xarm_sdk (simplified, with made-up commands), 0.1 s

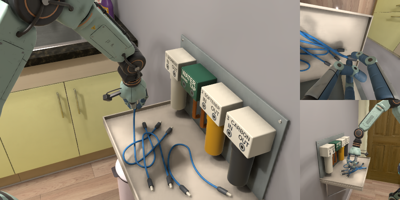R 424 343 941, 9 33 -94, 29 89 34, 21, tips 0 28 102, 12 5 148, -13 5 148. Camera 270 -487 1564, 20 79 -58, 97 -26 -2
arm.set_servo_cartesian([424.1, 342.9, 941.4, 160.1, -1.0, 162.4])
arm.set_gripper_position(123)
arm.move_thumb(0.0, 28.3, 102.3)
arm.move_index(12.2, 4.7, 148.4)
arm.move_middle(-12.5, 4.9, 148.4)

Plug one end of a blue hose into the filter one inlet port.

arm.set_servo_cartesian([432.6, 352.8, 964.4, 161.1, -0.8, 152.9])
arm.set_gripper_position(34)
arm.move_thumb(0.0, 28.0, 102.7)
arm.move_index(-3.6, 1.9, 141.1)
arm.move_middle(3.2, 2.1, 141.0)
